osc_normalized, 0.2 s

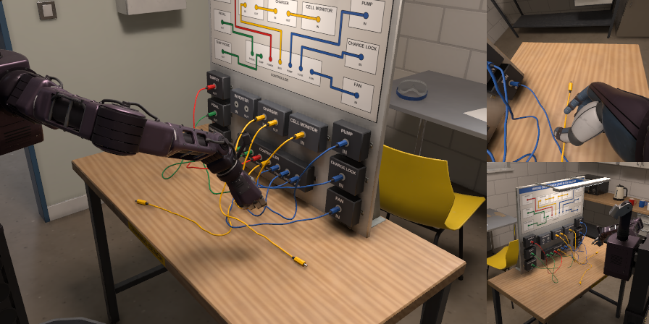R 413 -547 952, 71 17 -68, -26 -84 -47, 15, tips 13 20 104, 13 59 106, 5 36 62, -8 34 55, -18 33 50. Base. Camera -397 -1177 1568, 68 58 -45, 65 -76 0

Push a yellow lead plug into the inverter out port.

[0.002, 0.002, 0.000, 0.000, 0.000, 0.000, 0.63, 0.000, 0.000, 0.000, 0.000, 0.000, 0.000, 0.000, 0.000, 0.000, 0.000, 0.000, 0.000, 0.000, 0.000, 0.000, -0.039, -0.168, -0.006]
